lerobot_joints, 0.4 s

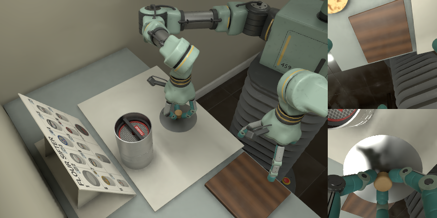R joints 94 47 -78 108 -129 129 29, 465 -238 1087, -1 1 -100, -98 22 1, 20, tips 0 -17 146, 16 9 145, -15 9 145. L joints 105 21 -83 102 -116 122 -50, 449 52 1140, 0 0 -100, 0 -100 0, 142, tips 0 82 147, 71 -41 147, -71 -41 147. Torso joints 411. Base. Camera 942 74 1795, -50 -39 -77, -62 78 1
{"right_j1.pos": 93.8, "right_j2.pos": 46.9, "right_j3.pos": -78.0, "right_j4.pos": 108.3, "right_j5.pos": -128.9, "right_j6.pos": 129.3, "right_j7.pos": 28.8, "right_grip.pos": 14, "right_thumb_x.pos": 0.0, "right_thumb_y.pos": -17.1, "right_thumb_z.pos": 145.5, "right_index_x.pos": 16.1, "right_index_y.pos": 9.2, "right_index_z.pos": 145.3, "right_middle_x.pos": -15.2, "right_middle_y.pos": 8.8, "right_middle_z.pos": 145.4, "left_j1.pos": 104.8, "left_j2.pos": 21.2, "left_j3.pos": -83.3, "left_j4.pos": 101.6, "left_j5.pos": -116.3, "left_j6.pos": 122.4, "left_j7.pos": -49.7, "left_grip.pos": 100, "left_thumb_x.pos": 0.0, "left_thumb_y.pos": 82.0, "left_thumb_z.pos": 146.6, "left_index_x.pos": 71.1, "left_index_y.pos": -41.0, "left_index_z.pos": 146.5, "left_middle_x.pos": -71.1, "left_middle_y.pos": -41.0, "left_middle_z.pos": 146.5, "t1.pos": 410.5, "forward.pos": 0.0, "left.pos": 0.0, "turn_left.pos": 0.0}

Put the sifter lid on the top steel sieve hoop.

{"right_j1.pos": 101.6, "right_j2.pos": 44.8, "right_j3.pos": -87.1, "right_j4.pos": 80.7, "right_j5.pos": -129.1, "right_j6.pos": 127.8, "right_j7.pos": 3.9, "right_grip.pos": 3, "right_thumb_x.pos": 0.0, "right_thumb_y.pos": -6.4, "right_thumb_z.pos": 140.5, "right_index_x.pos": 1.4, "right_index_y.pos": 1.0, "right_index_z.pos": 137.2, "right_middle_x.pos": -0.5, "right_middle_y.pos": 1.0, "right_middle_z.pos": 137.7, "left_j1.pos": 104.8, "left_j2.pos": 21.2, "left_j3.pos": -83.3, "left_j4.pos": 101.6, "left_j5.pos": -116.3, "left_j6.pos": 122.4, "left_j7.pos": -49.7, "left_grip.pos": 100, "left_thumb_x.pos": 0.0, "left_thumb_y.pos": 82.0, "left_thumb_z.pos": 146.6, "left_index_x.pos": 71.1, "left_index_y.pos": -41.0, "left_index_z.pos": 146.5, "left_middle_x.pos": -71.1, "left_middle_y.pos": -41.0, "left_middle_z.pos": 146.5, "t1.pos": 410.5, "forward.pos": 0.0, "left.pos": 0.2, "turn_left.pos": 0.0}
